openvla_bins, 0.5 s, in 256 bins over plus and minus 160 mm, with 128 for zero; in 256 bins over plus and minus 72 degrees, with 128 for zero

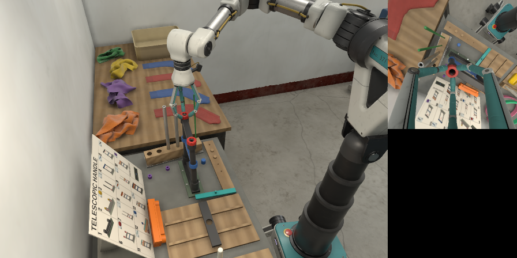R -36 -60 1067, 2 76 65, 25 63 -74, 27, tips 0 -20 199, 17 9 199, -17 12 199. Base. Camera 951, -2 -76 -65

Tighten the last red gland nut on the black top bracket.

129 128 128 129 208 196 19 128 128 128 128 129 128 127 128 128 128 128 128
